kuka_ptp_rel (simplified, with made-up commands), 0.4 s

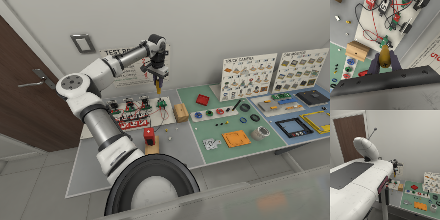R joints -37 100 87 91 -100 -94 -6, 776 -81 214, -2 2 -100, 75 66 0, 27. Torso joints 671. Base. Head -11 52. Camera 243 -15 655, 60 -12 -79, -20 -98 0

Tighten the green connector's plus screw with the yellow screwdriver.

PTP_REL {A1 -0.31, A2 2.56, A3 2.51, A4 -0.50, A5 -3.87, A6 3.26, A7 -46.56}
GRIP(0.3)
SET_torso({t1 -0.8})
